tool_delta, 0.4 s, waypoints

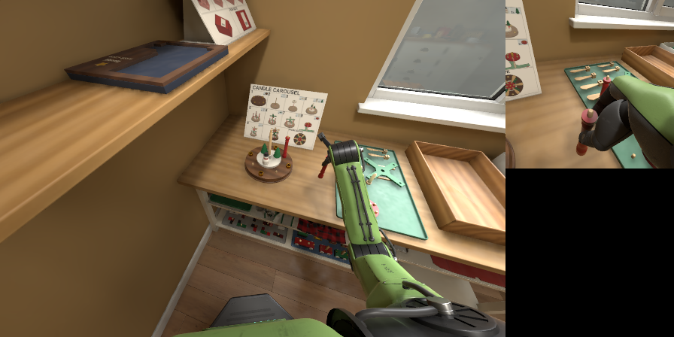R 306 493 488, -19 91 36, 88 -1 47, 4, tips 15 33 125, 16 60 126, 6 44 66, -10 41 60. Base. Camera 642, 0 73 68, 100 0 0

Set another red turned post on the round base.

R606388535522500451496t501506498i501494499m500500500
